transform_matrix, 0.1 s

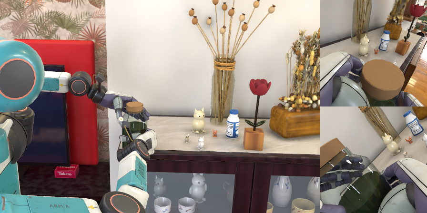R 320 494 61, -49 85 -21, 87 50 1, 81, tips 15 0 123, 21 98 121, 4 94 123, -13 94 120, -28 91 104. L 322 496 115, 55 -50 -67, -67 -74 0, 93, tips 15 11 122, 21 -104 119, 4 -106 122, -12 -106 119, -29 -103 98. Camera 376 -735 579, 2 95 -32, 100 -2 2
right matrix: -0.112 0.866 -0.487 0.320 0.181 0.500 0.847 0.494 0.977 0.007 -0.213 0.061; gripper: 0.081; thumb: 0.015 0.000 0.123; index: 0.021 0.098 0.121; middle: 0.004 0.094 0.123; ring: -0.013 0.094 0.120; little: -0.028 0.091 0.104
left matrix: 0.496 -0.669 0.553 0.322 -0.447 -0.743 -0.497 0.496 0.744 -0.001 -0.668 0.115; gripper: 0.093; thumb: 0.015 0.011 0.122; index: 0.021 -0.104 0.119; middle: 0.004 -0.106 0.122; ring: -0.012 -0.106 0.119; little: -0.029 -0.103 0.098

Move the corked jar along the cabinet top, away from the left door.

right matrix: -0.109 0.866 -0.488 0.321 0.182 0.500 0.847 0.494 0.977 0.003 -0.212 0.061; gripper: 0.066; thumb: 0.017 0.046 0.114; index: 0.021 0.080 0.124; middle: 0.004 0.077 0.122; ring: -0.013 0.087 0.120
left matrix: 0.497 -0.669 0.553 0.322 -0.447 -0.743 -0.497 0.496 0.744 -0.001 -0.668 0.115; gripper: 0.084; thumb: 0.015 0.000 0.122; index: 0.021 -0.095 0.122; middle: 0.004 -0.096 0.122; ring: -0.012 -0.095 0.119; little: -0.028 -0.096 0.101
